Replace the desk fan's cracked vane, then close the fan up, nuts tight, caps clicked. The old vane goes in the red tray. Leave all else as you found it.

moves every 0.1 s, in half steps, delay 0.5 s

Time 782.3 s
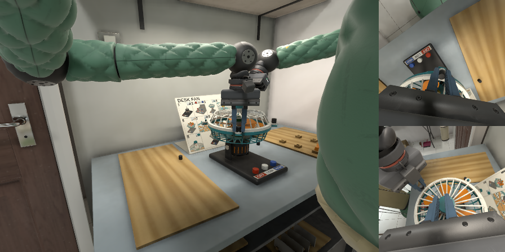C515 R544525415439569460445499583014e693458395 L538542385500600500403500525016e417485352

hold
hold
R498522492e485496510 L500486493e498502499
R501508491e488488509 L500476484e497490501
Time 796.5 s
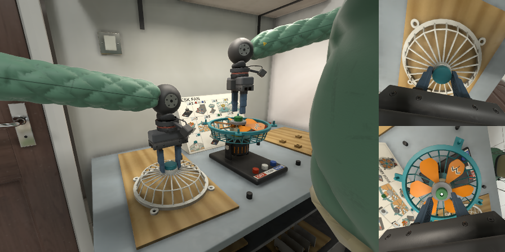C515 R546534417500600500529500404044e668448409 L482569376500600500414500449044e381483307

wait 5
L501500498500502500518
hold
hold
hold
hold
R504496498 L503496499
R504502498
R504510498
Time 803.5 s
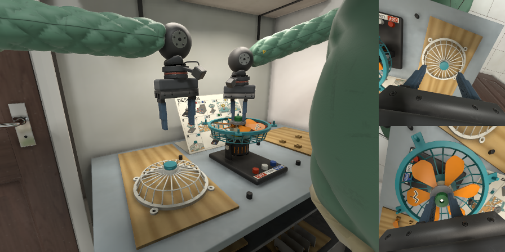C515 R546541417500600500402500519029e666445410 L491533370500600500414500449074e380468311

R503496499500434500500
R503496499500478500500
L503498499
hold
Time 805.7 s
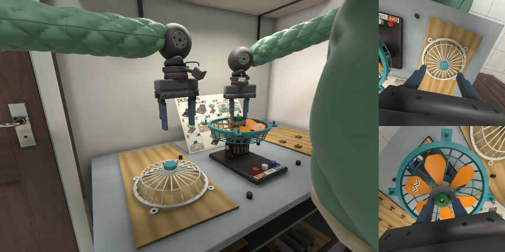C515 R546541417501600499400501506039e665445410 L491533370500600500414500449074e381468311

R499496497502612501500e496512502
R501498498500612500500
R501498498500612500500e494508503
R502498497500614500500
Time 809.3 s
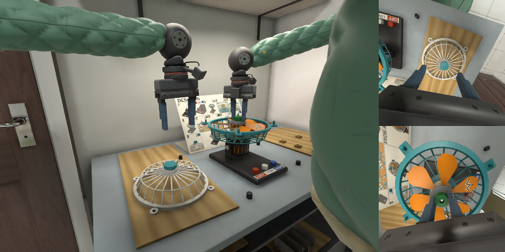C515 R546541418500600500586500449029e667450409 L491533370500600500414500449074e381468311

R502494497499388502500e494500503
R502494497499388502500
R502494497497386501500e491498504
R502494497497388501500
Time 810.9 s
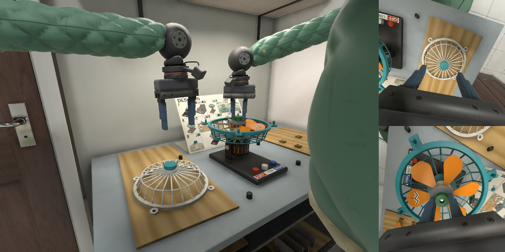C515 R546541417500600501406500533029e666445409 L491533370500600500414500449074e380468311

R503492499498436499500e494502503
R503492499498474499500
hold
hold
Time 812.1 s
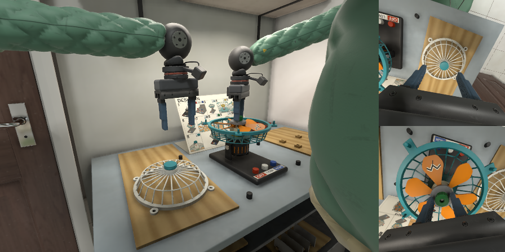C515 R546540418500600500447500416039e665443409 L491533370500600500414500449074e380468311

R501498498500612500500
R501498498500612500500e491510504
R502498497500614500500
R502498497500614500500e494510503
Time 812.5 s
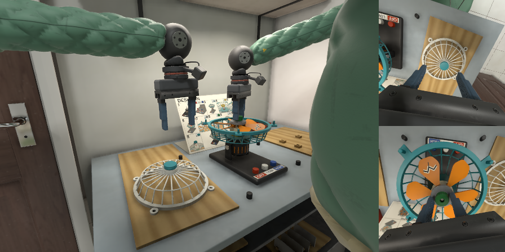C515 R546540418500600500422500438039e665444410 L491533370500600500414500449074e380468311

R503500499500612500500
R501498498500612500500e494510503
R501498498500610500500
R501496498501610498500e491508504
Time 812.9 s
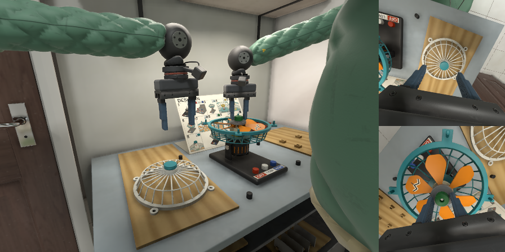C515 R546540417501600500401501517039e665445410 L491533370500600500414500449074e381468311

R501498498501612498500
R501496498500614500500e496510502
R501498498500612500500
R501498498500614500500e496508502
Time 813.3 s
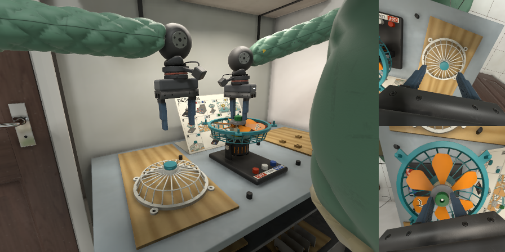C515 R546540417500600499445501584039e666446410 L491533370500600500414500449074e381468311

R502500497501614498500
R503498499501614498500
R501498498501612498500e494514503
R502498497500612500500
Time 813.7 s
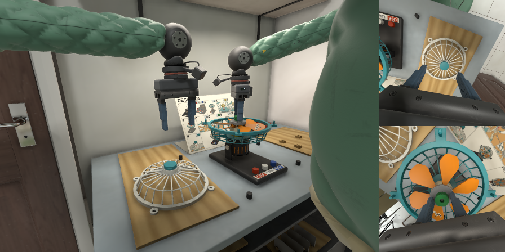C515 R546540417500600499515501599039e666447409 L491533370500600500414500449074e381468311

R502496497500614500500e492510502
R501496498500614500500
R501498498501614498500e488508505
R501498498501614498500
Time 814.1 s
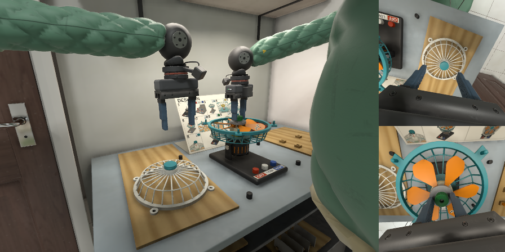C515 R546540418500600499583501555039e667448409 L491533370500600500414500449074e381468311

R501498498500610500500
R501498498500614500500e494510503
R501498498501604498500
R501498498501566498500
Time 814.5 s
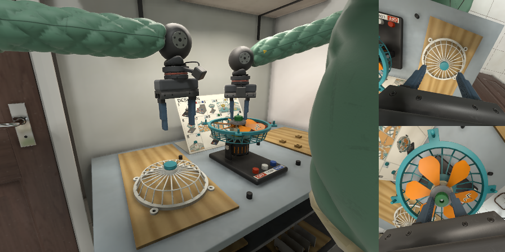C515 R546541418500600500593500464039e667449409 L491533370500600500414500449074e380468311

R502498497500526500500
hold
R501498498500500500477
hold
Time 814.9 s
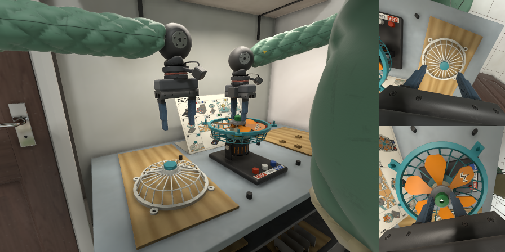C515 R546540418500600500539500408039e667450409 L491533370500600500414500449074e380468311

hold
hold
hold
hold
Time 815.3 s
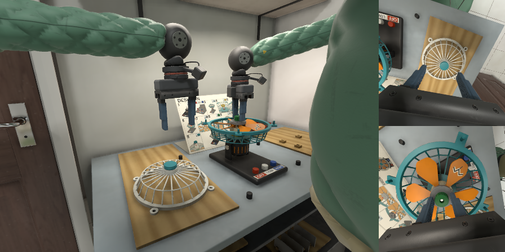C515 R546541418500600500528500404039e667451409 L491533370500600500414500449074e381468311

R501496498500452500500
R501496498499406502500e496498502
R501496498499390502500
R501496498499390502500e496498502
R501496498499388502500
R502496497499388502500e496498502
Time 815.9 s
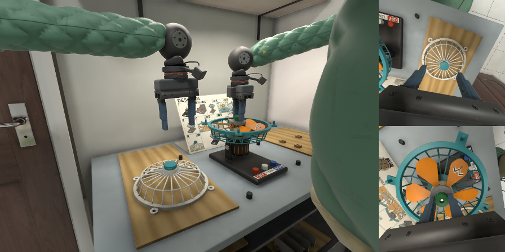C515 R546541418500600500528500404029e667451409 L491533370500600500414500449074e381468311

R502496497499390502500
R502496497499386502500e492500502
R502496497499388502500
R502496497499386502500e492500502
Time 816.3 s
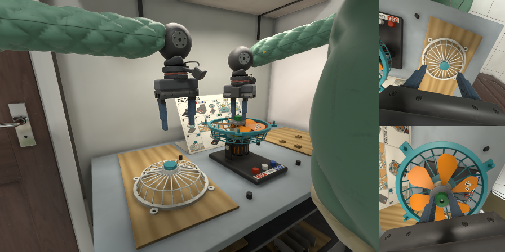C515 R546541418500600500591500459029e667449409 L491533370500600500414500449074e381468311

R502496497497388501500
R502494497497386501500e491500504
R502494497497388501500
R502494497497388501500e494500503
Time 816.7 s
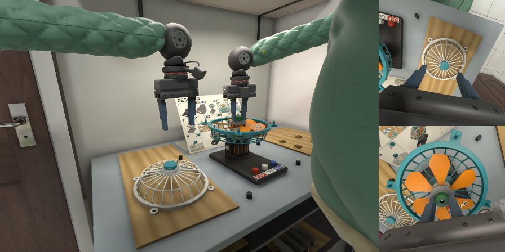C515 R546541418500600500596500529029e666448409 L491533370500600500414500449074e381468311

R502494497497386501500
R504494498497390501500e489500503
R504494498498388499500
R504494498498388499500
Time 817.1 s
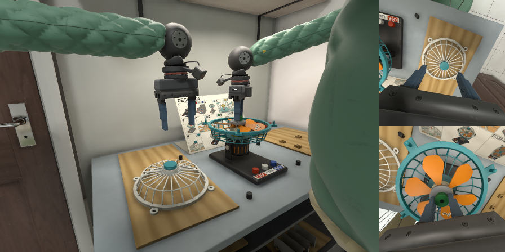C515 R546540418500600501533499595029e666447409 L491533370500600500414500449074e381468311

R504494498498384499500e491500504
R504494498498386499500
R504494498498386499500e488496505
R504494498498386499500
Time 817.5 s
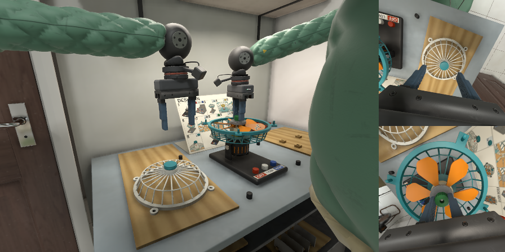C515 R546540418500600500461500592029e666446409 L491533370500600500414500449074e380468311

R503494499499386497500
R503492499501390498500e491498504
R503492499500388500500e486494504
R503492499500396500500e486496504
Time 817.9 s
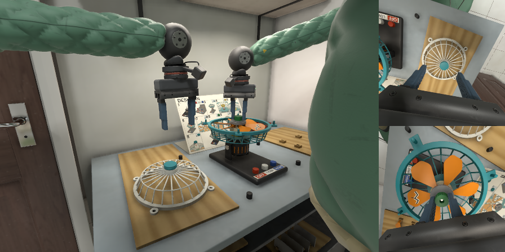C515 R546540417500600500403500523029e666445409 L491533370500600500414500449074e380468311

R503492499501434498500
hold
R501492498500496500500
hold
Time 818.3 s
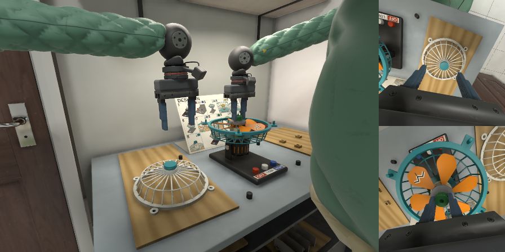C515 R546540417500600500412500452029e666444409 L491533370500600500414500449074e381468311

hold
R503492499500500500510
hold
hold
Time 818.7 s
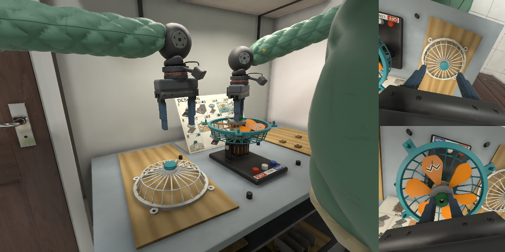C515 R546540417500600500446500416029e665443410 L491533370500600500414500449074e380468311

R502498497
R502500497500508500500
R501500498500546500500
R501498498500588500500
R501498498501608498500e488508505
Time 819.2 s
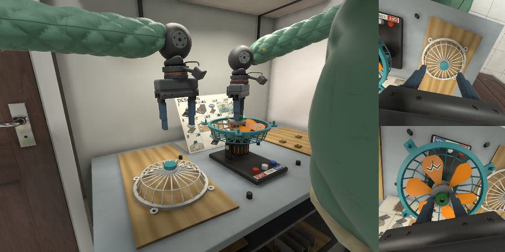C515 R546539418500600500446500416039e665443409 L491533370500600500414500449074e380468311

R504498498501612498500
R502498497500612500500e494508503
R501496498500612500500
R501498498500610500500
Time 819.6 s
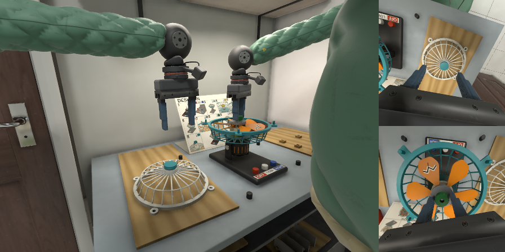C515 R546540418500600500422500438039e665444409 L491533370500600500414500449074e381468311

R502500497500614500500e494512503
R501498498500614500500
R501496498500614500500
R504498498500612500500e492510502
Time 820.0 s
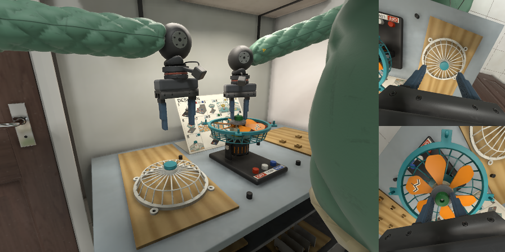C515 R546540417501600500400501505039e665444409 L491533370500600500414500449074e380468311

R503498499501614498500
R501496498501612498500
R499498497500614500500e494510503
R501498498502612501500
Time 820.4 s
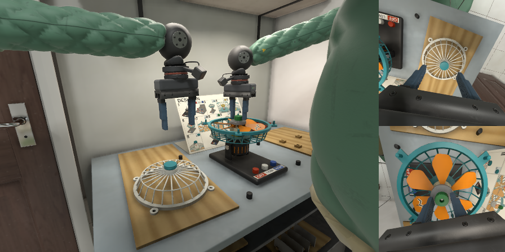C515 R546540417500600499445501584039e666446409 L491533370500600500414500449074e381468311

R501498498501612498500
R501498498500612500500e494510503
R501498498500614500500
R504498498501612498500
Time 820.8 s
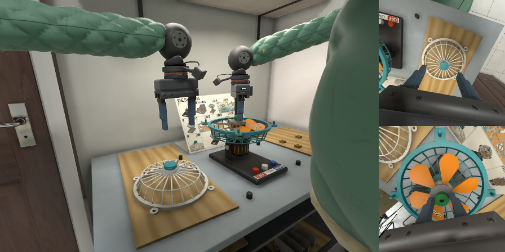C515 R546540417500600499515501599039e666447409 L491533370500600500414500449074e380468311

R502498497501612498500e491512504
R501498498500612500500
R501498498500614500500e494508503
R501498498500614500500
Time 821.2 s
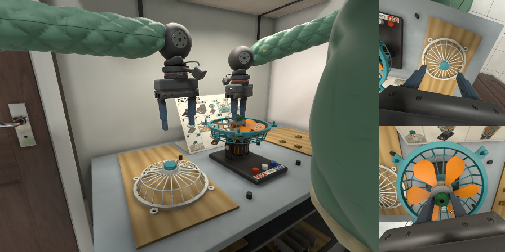C515 R546540418499600499589501546039e667448409 L491533370500600500414500449074e380468311

R501496498500612500500
R501498498500610500500e496512502
R501498498501606498500
R501498498501568498500
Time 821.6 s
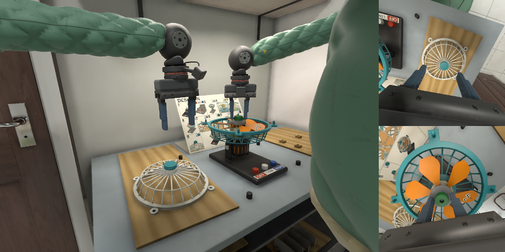C515 R546540417500600500594500465039e667449409 L491533370500600500414500449074e381468311

R501498498500526500500
hold
R502498497500500500477
hold
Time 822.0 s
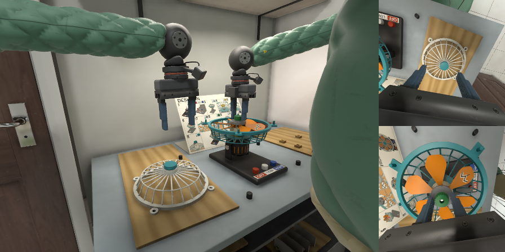C515 R546540418499600500547500412039e668450409 L491533370500600500414500449074e381468311

hold
hold
hold
hold
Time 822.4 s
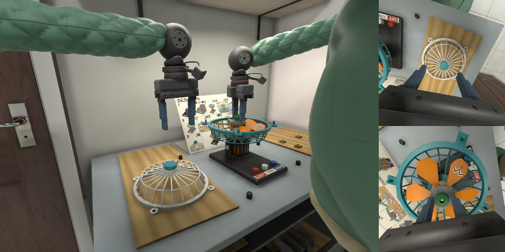C515 R546540418500600500528500404039e667451409 L491533370500600500414500449074e380468311

R501496498500452500500e491498504
R501496498499406502500
R501496498499388502500e494496503
R502496497499388502500
R502496497499386502500
R502496497499386502500e489498503
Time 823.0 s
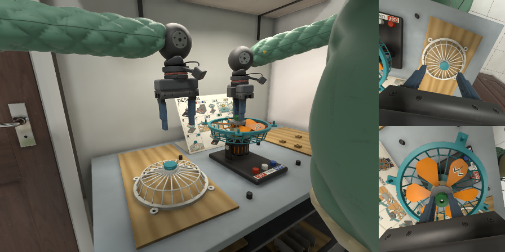C515 R546540418500600500531500405029e667451409 L491533370500600500414500449074e380468311

R502496497499388502500
R502496497499386502500
R502494497499388502500e489500503
R502494497497386501500
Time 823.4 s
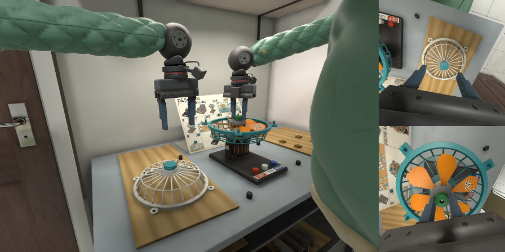C515 R546540418500600500586500448029e667449409 L491533370500600500414500449074e381467311

R502494497497388501500
R504494498499388502500e489500503
R504498498500388500500
R502498497500388500500
